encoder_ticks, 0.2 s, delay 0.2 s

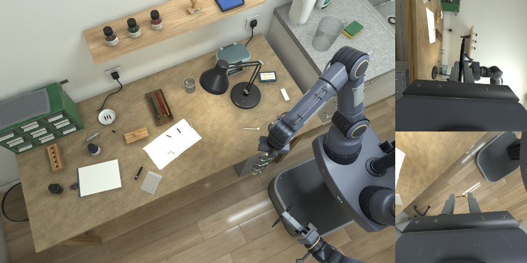R joints 4 15 14 101 -25 69 142, 428 -220 286, 1 0 -100, -85 53 -1, 31. L joints 29 43 28 115 86 50 110, 486 23 284, 34 -94 0, 0 0 100, 9. Torso joints 526. Base. Camera 817 15 1416, -13 -36 -92, -92 39 -2
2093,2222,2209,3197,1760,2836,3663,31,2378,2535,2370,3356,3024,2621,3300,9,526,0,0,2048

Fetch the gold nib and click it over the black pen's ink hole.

2092,2226,2209,3194,1759,2837,3663,28,2378,2537,2369,3353,3022,2621,3303,0,526,16,11,2030
